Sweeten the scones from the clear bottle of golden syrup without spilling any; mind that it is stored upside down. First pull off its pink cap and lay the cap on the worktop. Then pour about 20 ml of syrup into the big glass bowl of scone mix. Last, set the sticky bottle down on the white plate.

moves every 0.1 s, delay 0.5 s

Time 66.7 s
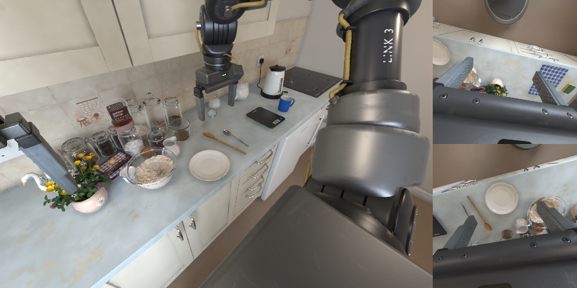C542 R500568364500600500426500432110e560490346 L445543270500600500426500433110e405474218

hold
R500501500501499502500
R500503502502499506500 L500500500
R501505503505498510500
R501506505507496514500
R501506505508495517500
R501507506507495518500
R500507505507495517500
R500507505508496517500
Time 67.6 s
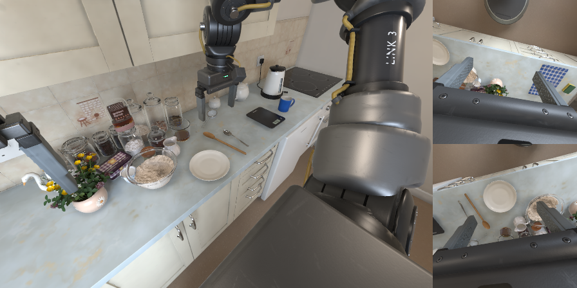C542 R500569364495600502427498432110e564491346 L445543270500600500426500433110e406474218

R500506505508496517500
R500506505508495518500
R501506505508495518500
R501505505508495518500
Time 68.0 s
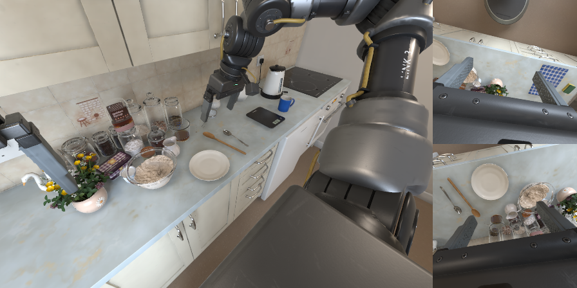C542 R500572367471595512434489426110e580501348 L445543270500600500426500433110e405474218

R501505505508496517500
R501505505508496517500
R501505504508496517500
R501505504508495517500
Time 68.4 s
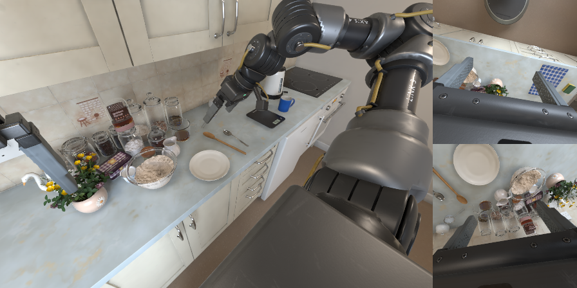C542 R501575369448583519442482420110e596519349 L445543270500600500426500433110e405474218

R500505504508495517500e508573481
R499505505508496517500
R495506506508497517500
R489506507509498517500
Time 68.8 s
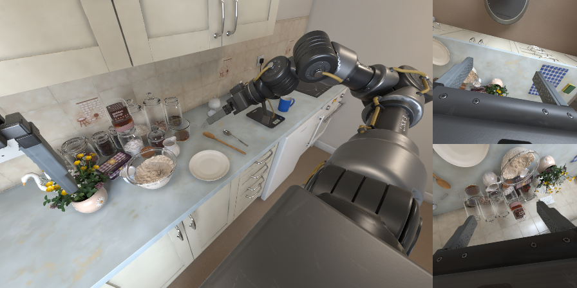C542 R501577371428565524453479415110e608546347 L445543270500600500426500433110e405474218

R479509510509499517500
R469511513510501516500
R460512516509503513500
R455512516508505510500
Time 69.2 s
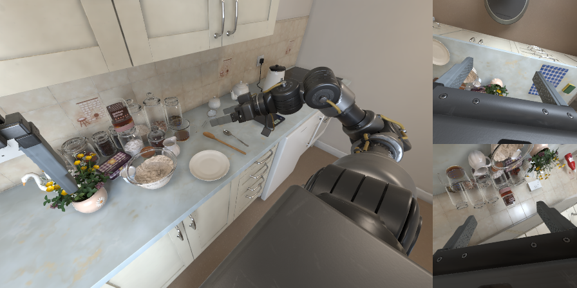C542 R501579373413542525464479409110e612577340 L445543270500600500426500433110e405474218

R452512516506506506500e449541507
R451512514504507503500
R451510514504508502500
R451510514503508501500
